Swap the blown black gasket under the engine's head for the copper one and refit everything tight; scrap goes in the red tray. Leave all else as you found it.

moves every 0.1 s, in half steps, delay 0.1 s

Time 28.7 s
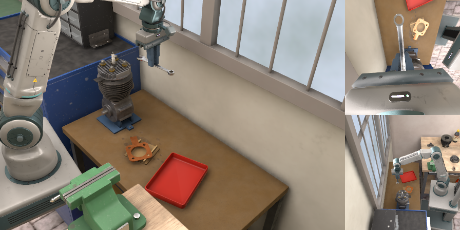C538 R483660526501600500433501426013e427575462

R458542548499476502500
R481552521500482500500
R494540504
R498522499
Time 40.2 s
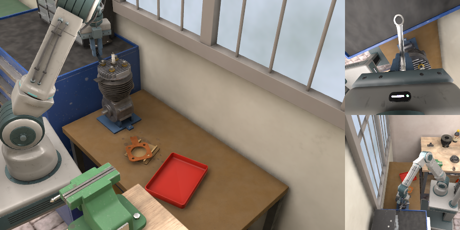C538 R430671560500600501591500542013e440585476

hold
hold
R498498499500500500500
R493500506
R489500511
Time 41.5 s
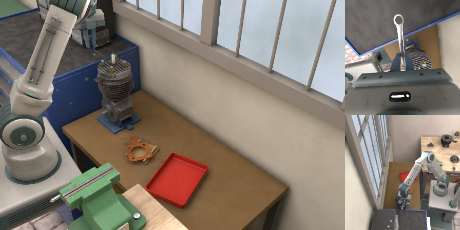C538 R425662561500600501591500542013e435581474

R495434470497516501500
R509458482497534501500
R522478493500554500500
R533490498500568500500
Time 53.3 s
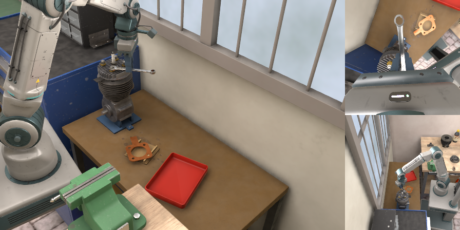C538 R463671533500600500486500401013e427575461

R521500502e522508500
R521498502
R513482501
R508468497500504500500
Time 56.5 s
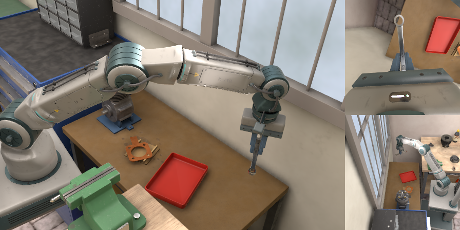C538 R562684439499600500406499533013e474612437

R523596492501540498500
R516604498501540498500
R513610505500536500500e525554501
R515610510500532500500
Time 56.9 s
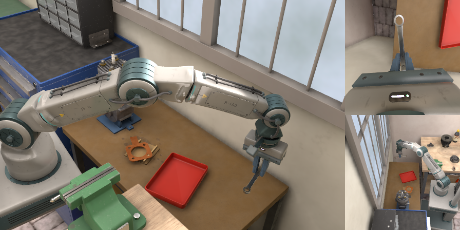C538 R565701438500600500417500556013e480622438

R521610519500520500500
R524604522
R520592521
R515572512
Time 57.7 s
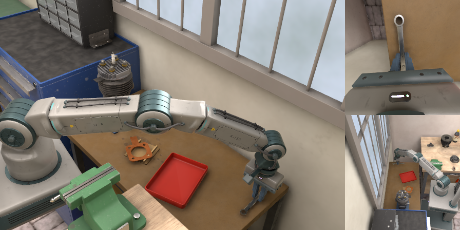C538 R571736443500600500426500567013e489648442

hold
hold
hold
R500502500500500500516
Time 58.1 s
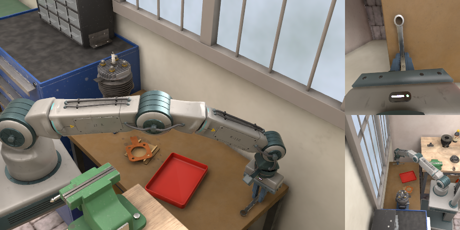C538 R571737443500600500426500567013e489648442

hold
hold
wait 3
R500484500
R497464503501496498500
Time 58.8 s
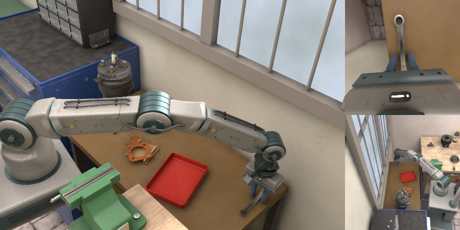C538 R571737443500600500426500567029e489649442

R484436513501488498500
R471420525500482500500
R454416542500480500500e469396503
R440424554500480500500
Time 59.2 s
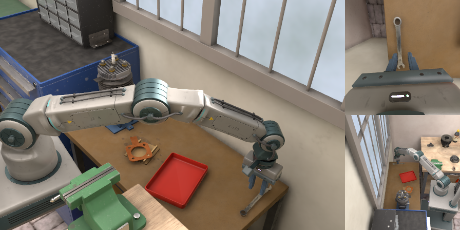C538 R569726445500600500422500562029e486637442

R434426558500478500500
R434428558499478502500
R434430558499478502500
R434430560499478502500
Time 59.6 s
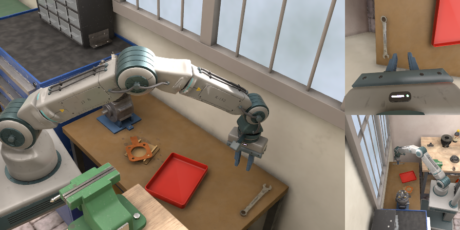C538 R556711457501600500413501550029e477615445

R434428560500480500500e446430511
R434428558502480501500e445434509
R434428558502478501500e446440511
R434428560499478502500
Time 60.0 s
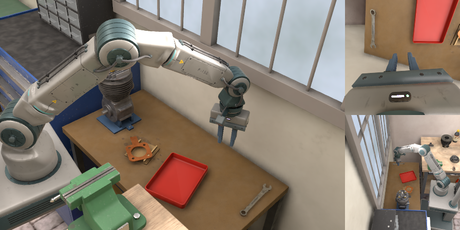C538 R544699468501600500407501538029e466600448

R434430560499480502500
R434430558499480502500
R434434558500478500500
R431436561500478500500
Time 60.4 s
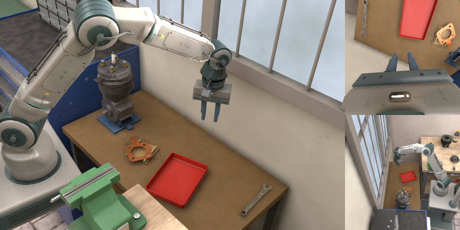C538 R531684480500600500403500524029e454589452

R428440564502478501500
R427442566501478503500e448468508
R425448565499478502500e451474509
R425452565500478500500e451476511
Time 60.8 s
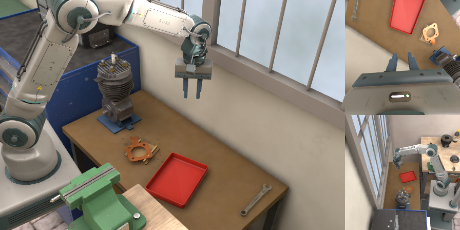C538 R515670494500600500400500506029e442581454

R421458570500478500500
R420460572500478500495
R420466572499478502500
R420470572499476502500
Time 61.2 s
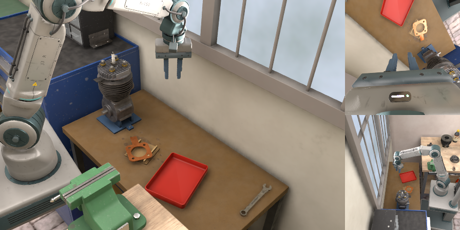C538 R499661508500600500400500491024e432577457

R419476571500478500500
R418482573502478501500
R415486574502478501500
R417490575500478500500
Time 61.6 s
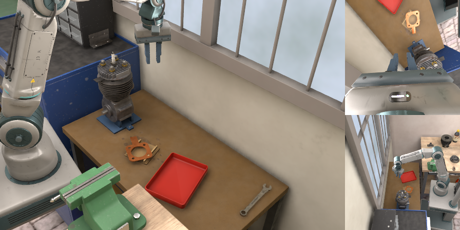C538 R483655523500600500403500475024e424574461

R417494575500478500500e495500517
R415496574500478500500
R418498573499480502500
R418502573499480502500
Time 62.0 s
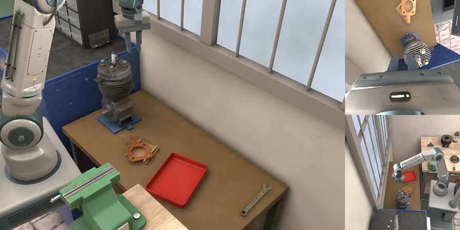C538 R468654537500600500408500461024e423574465

R421518570502478501500
R432534559502476501500
R458550537500480500500
R483556515500486500500
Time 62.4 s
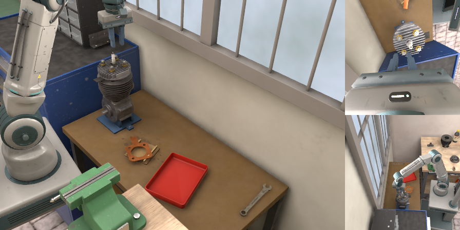C538 R450657553500600500416500446024e424576472

R500546500502492501500
R501526498502496501500
R500512500
hold
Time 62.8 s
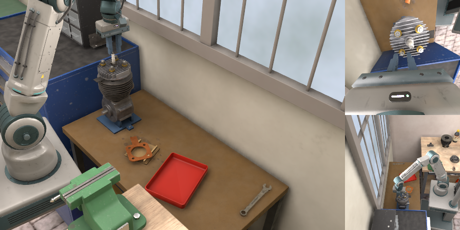C538 R448666555500600500420500440024e426578474

R503502499
hold
hold
hold
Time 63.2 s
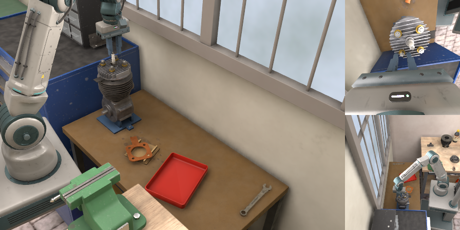C538 R448667555500600500420500440024e427578475

R500508500
R502516501
R503522499e514506503
R503520499
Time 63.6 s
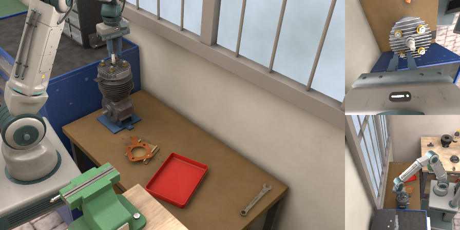C538 R448668555500600500420500440024e427578475

R501514498
hold
R500500500
R500498500500500500476
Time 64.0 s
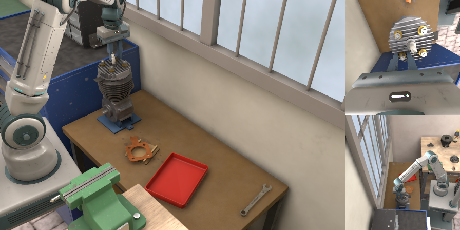C538 R448671555500600500420500440024e429579475

hold
hold
hold
R500500500500492500500
R500500500500456500500
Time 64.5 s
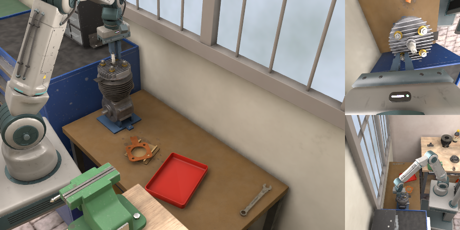C538 R448671555500600500420500440012e429579475

R500500500500416500500
R500500500501392498500e528510489
R500498500503388499500
R498498499502388501500
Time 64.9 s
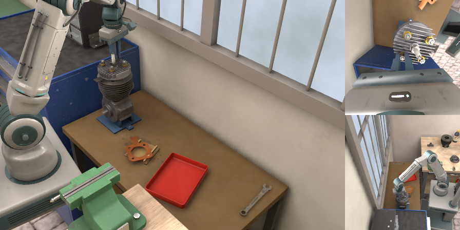C538 R449671555500600500458500409012e432580474

R498498499502388501500e535514488
R499498497502388501500
R499498497502388501500
R499498497502388501500e542520486
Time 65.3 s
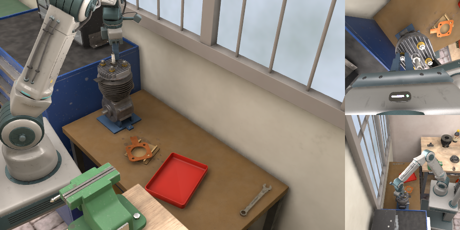C538 R449671555500600500535500406012e439583472

R500498496502386501500
R500498496502386501500e548526487
R500498496502388501500
R500498496502388501500e547532488
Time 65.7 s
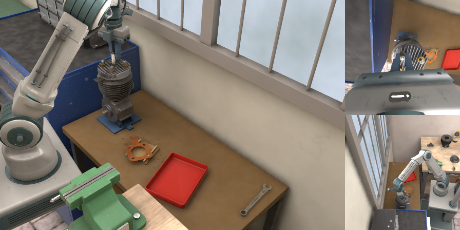C538 R448671555500600500591500459012e448588471

R500498494502388501500
R500498494502388501500e549540489
R500498494502388501500
R502498494502388501500
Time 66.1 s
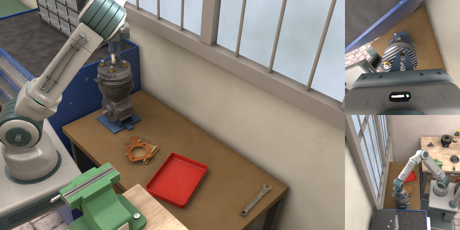C538 R448671555500600500593500536012e457595469

R502498494500388500500e546546499
R502498494500388500500
R504496495500388500500
R504496495502388501500e536548501
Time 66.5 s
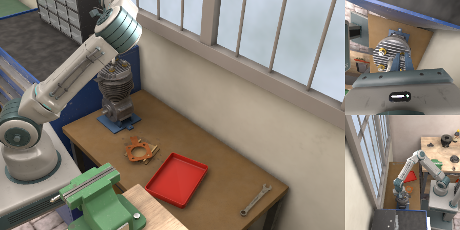C538 R448671555500600500548500587012e466604469

R504496495503388499500
R504496495503388499500e533548504
R504496495503396499510
R503496497501432498500
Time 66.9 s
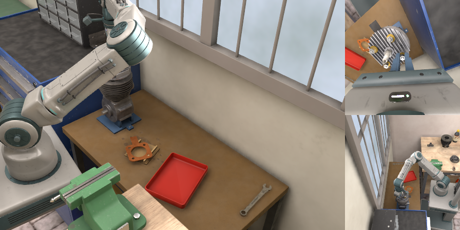C538 R448671555500600500472500596012e472613470

R503498499500472500500
hold
R500502500500508500500
R498500499500546500500e491484496
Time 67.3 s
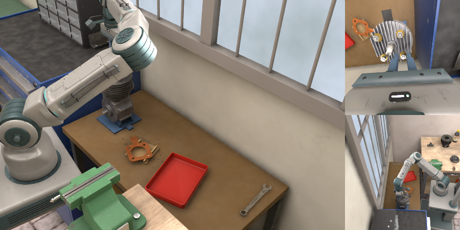C538 R449671555500600500436500577022e474617471

R498500499500588500500
R500500500500610500500e473458492
R500500500500616500500
R499500502499616502500e467454496
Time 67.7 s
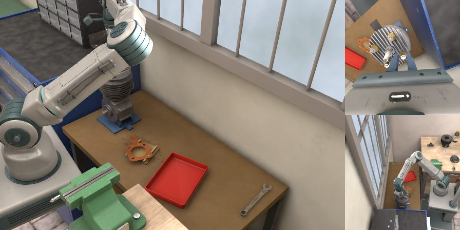C538 R449671555500600500482500598022e471611469

R500498500497616501500
R501500498497616501500e462456498
R500500500498616499500
R500500500500616500500e458458499
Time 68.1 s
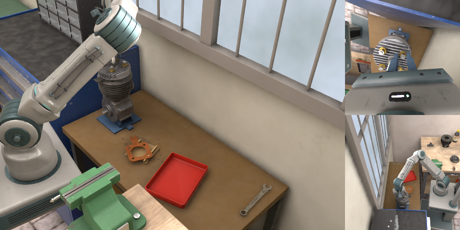C538 R449671555500600500559500581022e463601469

R500498500500616500500
R500500500499616502500e456462502
R500500500497616501500
R500500500498614499500e454468508
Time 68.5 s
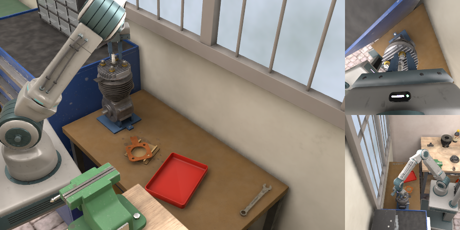C538 R448671555500600500599500512022e454592469

R500500500500614500500
R498500499500616500500
R500500500499616502500e456474509
R500498500499616502500
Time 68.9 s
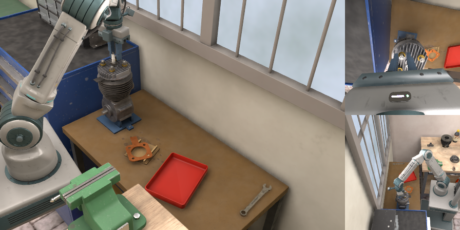C538 R448671555500600500577500436022e444586471

R502500501499616502500e464482510
R500500500498616499500
R498500499498614499500
R500500500498614499500e469488509
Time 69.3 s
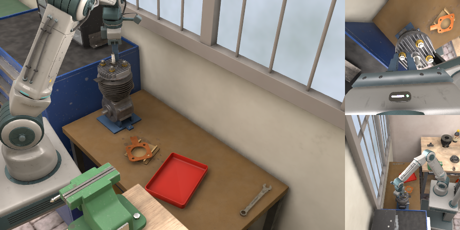C538 R448671555500600500506500400022e436582473

R500500500499616502500
R502500501499616502500
R500498500500616500500
R498498499498616499500e478494507
